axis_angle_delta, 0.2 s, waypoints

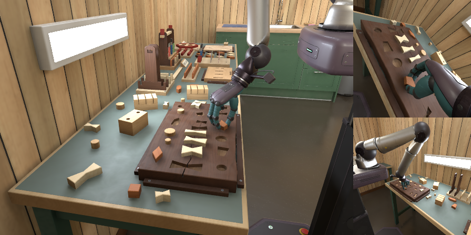R 350 12 53, 0 0 -100, 86 51 0, 20, tips 15 29 124, 24 66 125, 7 62 125, -10 43 56, -22 42 51. Base. Camera 354 763 429, 18 -88 -43, -98 -19 -1

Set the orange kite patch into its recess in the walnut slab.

position: 0.0 0.0 -0.1; gripper: 2.6; thumb: 0.0 -0.4 0.0; index: 0.0 0.4 0.0; middle: 0.0 0.4 0.0; ring: 0.0 0.0 0.0; little: 0.1 -0.1 0.1
base: 0.0 0.0 0.0
